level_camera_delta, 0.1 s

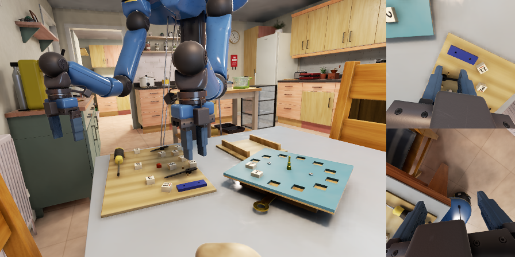R -420 164 651, 0 100 0, -91 0 42, 94. L -3 180 485, 1 100 0, -84 1 -54, 31. Base. Camera 267, -1 24 97, 100 5 0

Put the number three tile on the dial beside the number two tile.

R500500500 L448500500500510500500 B500500500
